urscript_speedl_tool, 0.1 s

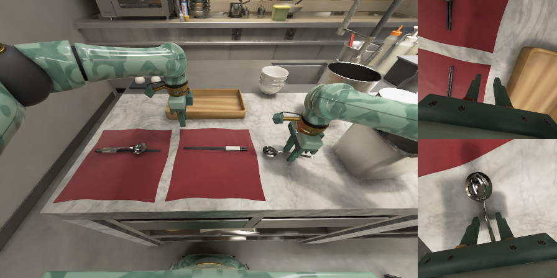R 276 402 287, -1 100 0, 11 0 99, 36. L -97 362 410, 0 100 1, -1 -1 100, 28. Base. Head 0 49. Camera 416, 0 75 66, 100 0 0

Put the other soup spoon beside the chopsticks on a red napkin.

speedl(in_tool([0.000, 0.000, 0.000, 0.00, 0.00, 0.00]), a=5) # right
rq_move(254) # right
speedl(in_tool([0.000, 0.000, 0.000, 0.00, 0.00, 0.00]), a=5) # left
rq_move(191) # left
set_base([0.000, 0.000, 0.00])
set_head([0.00, 0.00])
